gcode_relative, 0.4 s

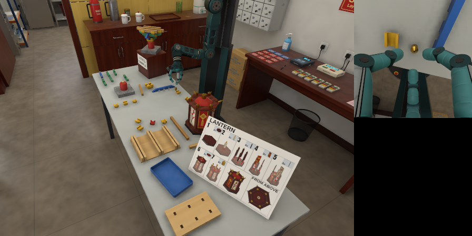R 337 -132 80, 11 0 -99, -71 -70 -7, 36, tips 0 -26 152, 23 13 152, -23 13 152. Base. Camera 1599 638 896, -67 -40 -62, -53 85 2

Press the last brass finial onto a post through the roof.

G91 G1 X-2.3 Y-1.1 Z-28.1 A0.0 B0.0 C0.0 S27.7
M100 (thumb) 0.0 4.1 0.0
M100 (index) -3.4 -1.1 -0.3
M100 (middle) 3.5 -1.6 0.0
